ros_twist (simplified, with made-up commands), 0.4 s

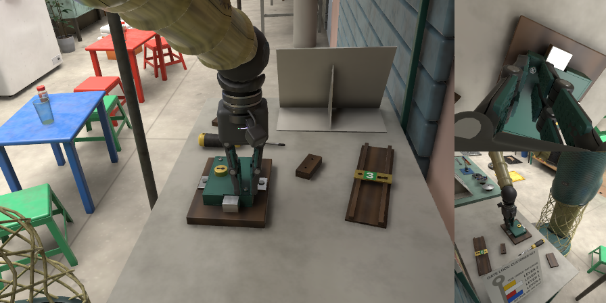R 696 -117 862, -2 -1 -100, -99 14 2, 16. Camera 638 -699 1276, 4 85 -52, 99 -10 -8

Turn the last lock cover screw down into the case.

twist: {linear: {x: -0.017, y: -0.004, z: 0.001}, angular: {x: 0.04, y: 0.01, z: 2.00}}
gripper: {position: 0.016}
